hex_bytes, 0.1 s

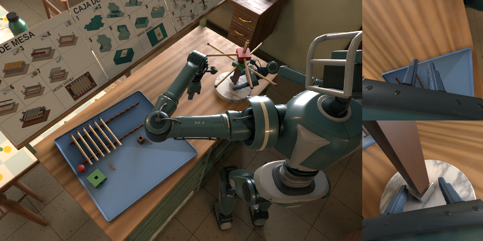R 327 1057 920, -85 52 -6, -7 0 100, 67. L 79 900 711, -6 100 3, 11 3 -99, 22. Base. Camera 1916, 4 84 54, 100 -4 0

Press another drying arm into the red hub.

8008008008008008006536FB8338607E481066CCD8800800800
